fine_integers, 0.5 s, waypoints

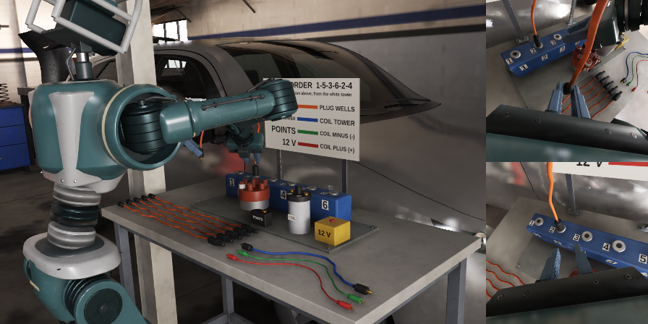R 576 32 1000, 59 38 -71, 54 -84 0, 27. L 444 142 1036, 49 -48 -73, -71 -71 0, 16. Base. Camera -446 -1093 1330, 64 74 -22, 74 -67 -5
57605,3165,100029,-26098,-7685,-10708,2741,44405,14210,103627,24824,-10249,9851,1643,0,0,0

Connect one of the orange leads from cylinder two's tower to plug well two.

52763,-14704,103032,-23940,-11267,-9688,2741,46946,-1851,102458,27589,-5038,11050,0,-17,-5,0
